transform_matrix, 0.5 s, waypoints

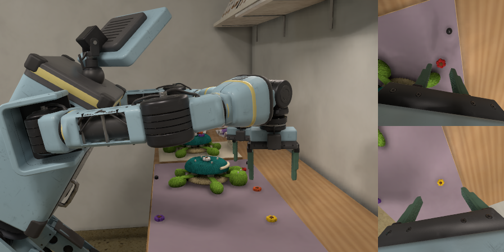R 624 -267 138, 1 -1 -100, 98 -21 1, 96. L 643 142 60, 0 -1 -100, 89 -46 0, 44. Base. Camera 353 -1102 440, 7 98 -19, 100 -8 -3
right matrix: 0.215 0.977 0.007 0.624 0.977 -0.215 -0.006 -0.267 -0.005 0.008 -1.000 0.138; gripper: 0.096
left matrix: 0.456 0.890 -0.005 0.643 0.890 -0.456 -0.007 0.142 -0.008 -0.001 -1.000 0.060; gripper: 0.044
base: 0.000 0.000 0.000

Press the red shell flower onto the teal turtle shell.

left matrix: 0.455 0.891 -0.003 0.643 0.891 -0.455 -0.006 0.142 -0.007 0.000 -1.000 0.037
